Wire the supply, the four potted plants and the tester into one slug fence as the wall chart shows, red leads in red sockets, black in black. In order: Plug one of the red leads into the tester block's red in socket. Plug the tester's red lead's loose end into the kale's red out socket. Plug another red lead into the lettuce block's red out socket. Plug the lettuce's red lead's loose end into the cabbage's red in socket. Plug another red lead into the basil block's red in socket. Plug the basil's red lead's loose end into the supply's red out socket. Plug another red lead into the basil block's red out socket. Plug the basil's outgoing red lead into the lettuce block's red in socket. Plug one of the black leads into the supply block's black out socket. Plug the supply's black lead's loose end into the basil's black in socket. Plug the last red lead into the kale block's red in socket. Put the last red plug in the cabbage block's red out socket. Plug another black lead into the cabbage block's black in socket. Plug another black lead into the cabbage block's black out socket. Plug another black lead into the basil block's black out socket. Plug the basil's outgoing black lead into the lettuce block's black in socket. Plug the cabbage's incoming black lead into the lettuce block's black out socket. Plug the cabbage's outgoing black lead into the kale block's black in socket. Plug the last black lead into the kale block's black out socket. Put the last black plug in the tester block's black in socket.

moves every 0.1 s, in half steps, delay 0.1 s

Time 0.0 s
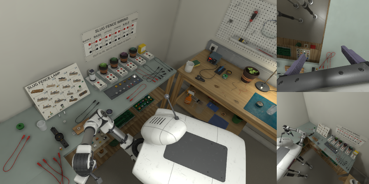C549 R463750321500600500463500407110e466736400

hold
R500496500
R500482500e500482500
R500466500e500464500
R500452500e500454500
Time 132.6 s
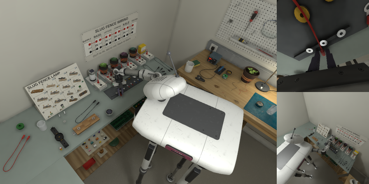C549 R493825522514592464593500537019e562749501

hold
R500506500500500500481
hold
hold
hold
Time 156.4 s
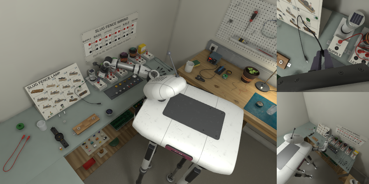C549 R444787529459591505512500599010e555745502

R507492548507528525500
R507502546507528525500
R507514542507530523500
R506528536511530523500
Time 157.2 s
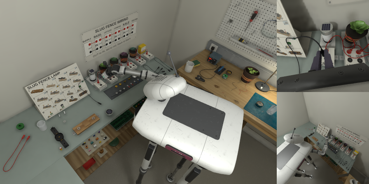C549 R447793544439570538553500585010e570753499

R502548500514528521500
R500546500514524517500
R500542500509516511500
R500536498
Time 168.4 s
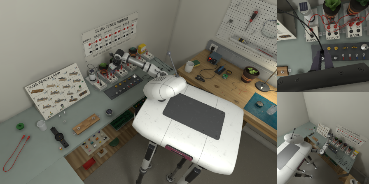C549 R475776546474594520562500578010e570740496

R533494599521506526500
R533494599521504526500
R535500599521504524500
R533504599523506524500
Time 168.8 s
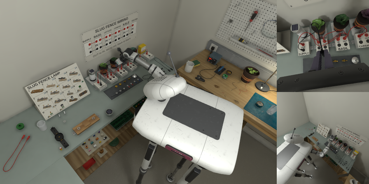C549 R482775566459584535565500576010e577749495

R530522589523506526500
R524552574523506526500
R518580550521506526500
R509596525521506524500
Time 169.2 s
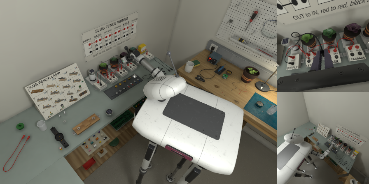C549 R489780585447569549568500573010e582761494

R503600506518504520500
R500598498511502513500
R498584498
R498560498502500502500
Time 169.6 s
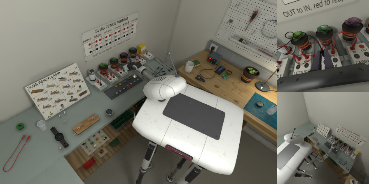C549 R491800588440555559570500571010e587781489

R500534500
hold
R500504500
hold
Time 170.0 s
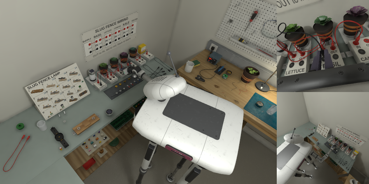C549 R490809588440553559570500571010e587786488

hold
R498508496498500496500
R498516496495500494500
R498516496
R498512498
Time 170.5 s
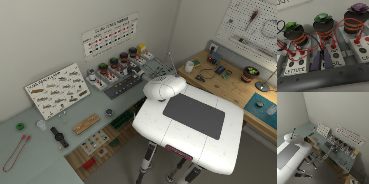C549 R490810588441556558570500571010e587786488

R498512500
R500512500
R500512500
R500514500
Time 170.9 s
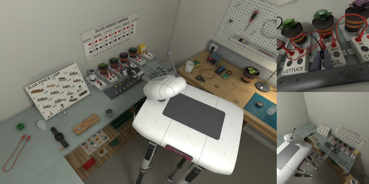C549 R490813588441556558570500571010e586787488

R500514500
R500516500
hold
hold
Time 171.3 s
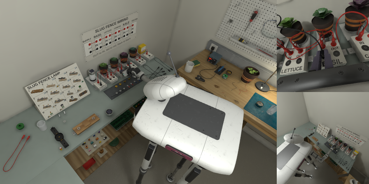C549 R490814588441555558570500571010e586788488

hold
R500516500
R500524500
R500530500
R498532500
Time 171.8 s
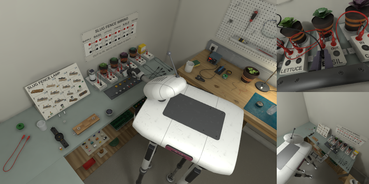C549 R490815588440555559570500571010e586789488

hold
R500522500
R500514500
R500504500
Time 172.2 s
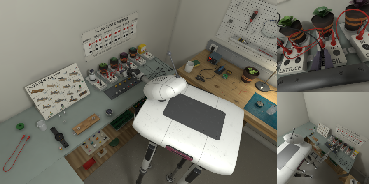C549 R490816588440554559570499571010e586790487

R498500500
R500498500
R500498500
hold
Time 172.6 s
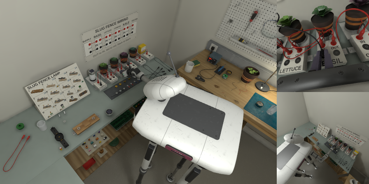C549 R490816588441556558570500571010e586788488

hold
R500498500500500500514
hold
hold
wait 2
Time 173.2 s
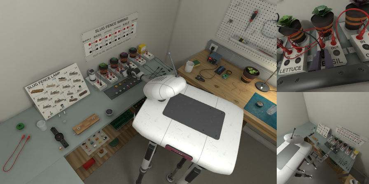C549 R490815588441556558570500571019e586788488

hold
R506496495
R513488487
R527474473
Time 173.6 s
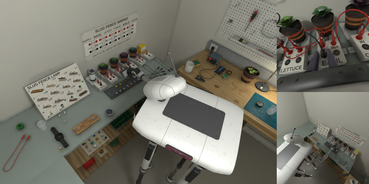C549 R491815587441556558570500571024e587788488

R544458459498496498500
R555442450496490496500
R556432446491482491500
R548428442489474487500
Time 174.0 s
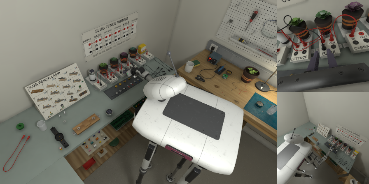C549 R500805578440558554567500574024e595784482

R533426436490470485500
R512434426490470485500
R487446415490472483500
R466460409490472483500
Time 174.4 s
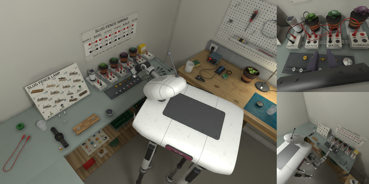C549 R505791564437568538551500586024e602773478

R454470406490470483500
R448476407492470483500
R448476407494472483500
R448478407494472483500
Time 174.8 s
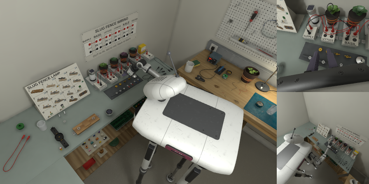C549 R495784545441578521533499594024e600764480

R448478407494472483500
R446478407496470482500
R448478407496472482500
R448478409498472482500
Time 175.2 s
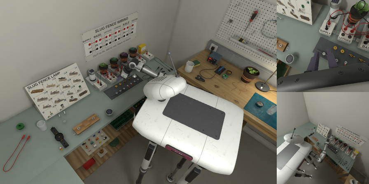C549 R484780525448585507513500599024e594755485

R448478409498472482500
R448478407500472482500
R450478407500472484500
R450478407502472484500
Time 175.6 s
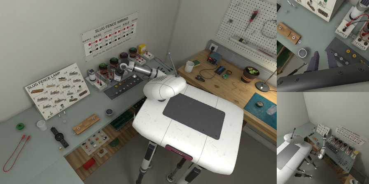C549 R472775506460591497493500600024e584745490

R450480409502472482500
R448478409504472481500
R448478407504472483500e406466522
R450478407504472483500e396480523
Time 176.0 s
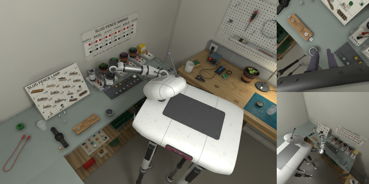C549 R461770487473596493472500596024e568735495

R450478409506472483500e391480518
R448478409506472485500e381488513
R450478407508474485500e380484503
R450480409508474485500e382468487
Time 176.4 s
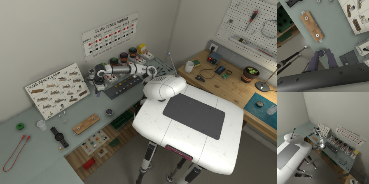C549 R450766467486599493454500589024e545731499

R452480413510472485500e381474479
R460484426509474487500e389496482
R472488449509478489500e418498483
R485494471505486493500e454492485
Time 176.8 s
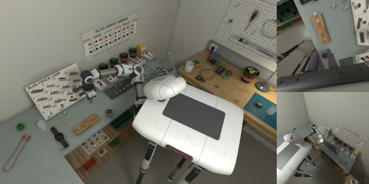C549 R441762450498600498438500578024e520727496

R495498489
R498500498500498500500
hold
R500500500
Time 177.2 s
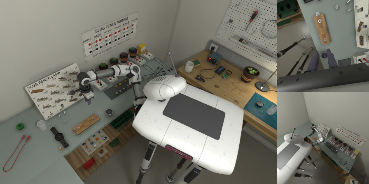C549 R440761448500600500434500575024e514726494

B503503502
B510509509
B519518518
B528527527
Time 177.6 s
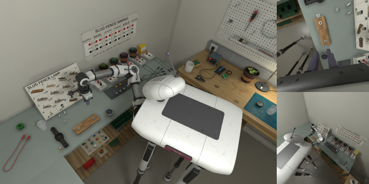C549 R436761445499600500433500574024e511726493

B535534533
B539538536
B539538536
B536535534
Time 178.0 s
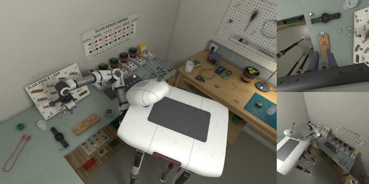C549 R411761423500600500426500567024e484726480

B530528529
B521520520
B511510510
hold
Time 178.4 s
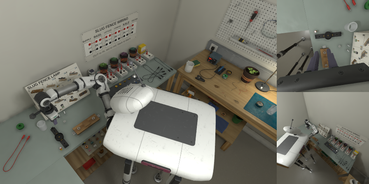C549 R393762405500600500421500561024e459726465

hold
hold
hold
hold
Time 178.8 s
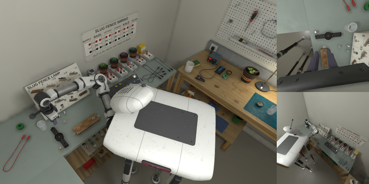C549 R394761405500600500421500561024e458726465

hold
R498502500
R488508499506494495500
R474518501513486491500
R452532501521478488500
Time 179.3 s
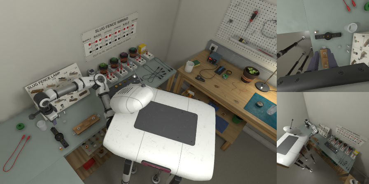C549 R393762405501600501420500560024e456726464

R432546501525474487500
R422556500527474487500
R416558503527474487500
R414558503527474489500
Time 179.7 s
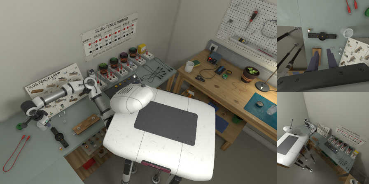C549 R380771406509598518411500546024e441726454

R414560503529474491500
R416560503529472493500
R416560503529472493500
R416560503526476495500
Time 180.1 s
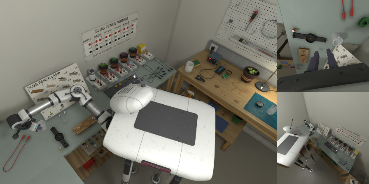C549 R362783407512591539404501528024e426731440

R414560503520482498500
R416564505512488501500
R422568504
R432574503
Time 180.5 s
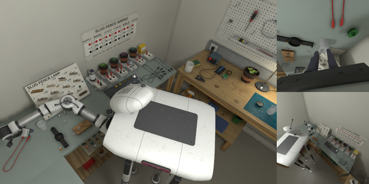C549 R345795408509584553401501516024e414740426

R444576502
R462560502
R476540501
R488520501
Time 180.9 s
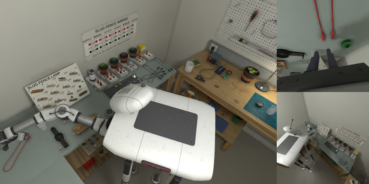C549 R333810408509584554401501515024e408751416

hold
hold
hold
hold
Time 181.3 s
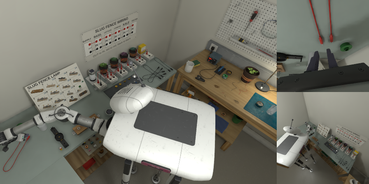C549 R332812408508584554401500515024e408752415

hold
hold
R500500502
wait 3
R502524500500502500500
R502550500500504500500
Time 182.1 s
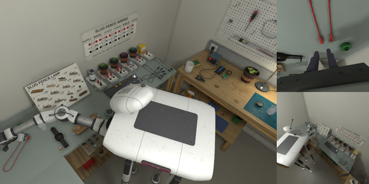C549 R332812409508584554401500515024e408752416

R502562500500504500500
R500554500
R500540500500502500500
R500526500
